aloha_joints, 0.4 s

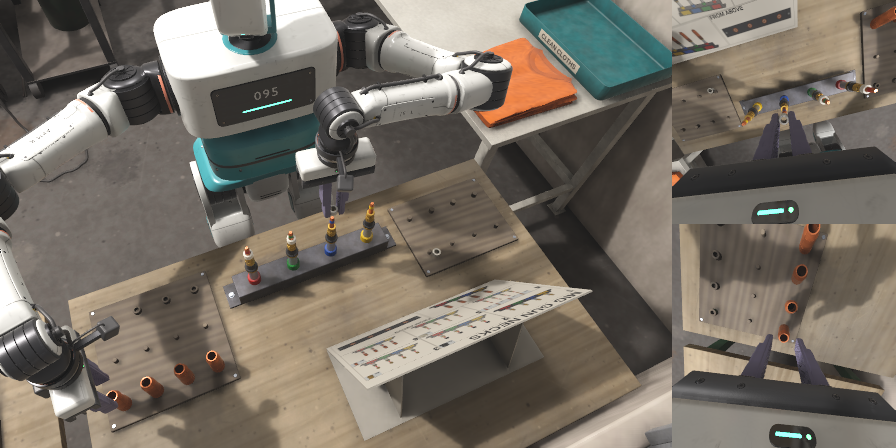R joints 101 58 -99 74 -85 93 -82, 521 -433 106, 0 0 -100, 99 14 0, 42. L joints 107 24 -81 108 110 -100 -98, 362 58 207, 0 0 -100, -8 -100 0, 17. Torso joints 353. Base. Camera 831 -149 991, -47 22 -85, 37 93 3
[1.870, 0.426, -1.410, 1.885, 1.925, -1.747, -1.707, 0.13, 1.766, 1.015, -1.720, 1.291, -1.477, 1.618, -1.437, 0.33, 0.353, 0.000, 0.000, 0.000]

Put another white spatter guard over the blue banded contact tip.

[1.835, 0.430, -1.430, 1.911, 1.887, -1.720, -1.699, 0.00, 1.766, 1.015, -1.720, 1.291, -1.477, 1.618, -1.437, 0.33, 0.353, 0.000, 0.000, 0.000]
